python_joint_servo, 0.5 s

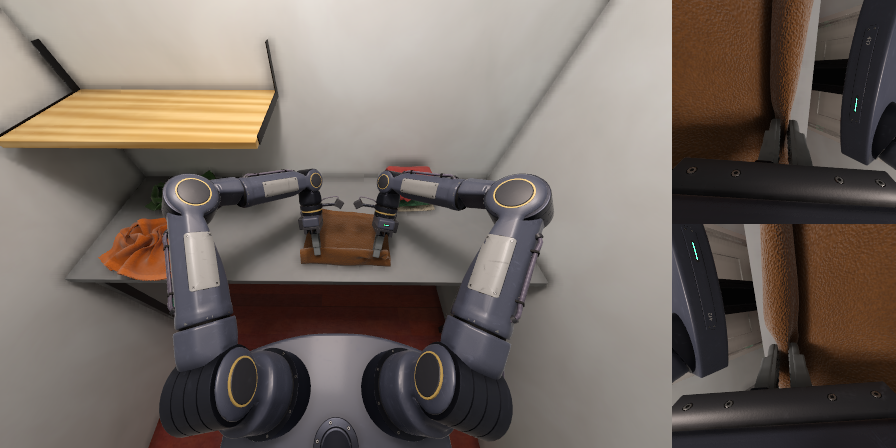R joints 17 57 34 82 -26 88 -54, 419 -129 842, -59 17 -79, 79 -4 -61, 10. L joints 9 64 38 76 -28 91 -50, 427 59 841, -61 -11 -79, -79 4 61, 8. Torso joints 461. Base. Head 0 52. Camera 49 0 1467, 61 0 -79, 0 -100 0
right.servo_j([0.289, 0.990, 0.596, 1.435, -0.455, 1.539, -0.935])
right.gripper.move(0.010)
left.servo_j([0.150, 1.120, 0.661, 1.322, -0.496, 1.587, -0.865])
left.gripper.move(0.008)
torso.move(0.461)
base.move(0.000, 0.000, 0.000)
head.move(0.000, 0.908)

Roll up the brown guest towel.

right.servo_j([0.247, 1.160, 0.556, 1.172, -0.405, 1.769, -0.973])
right.gripper.move(0.006)
left.servo_j([0.104, 1.287, 0.624, 1.035, -0.441, 1.827, -0.919])
left.gripper.move(0.005)
head.move(0.002, 0.906)
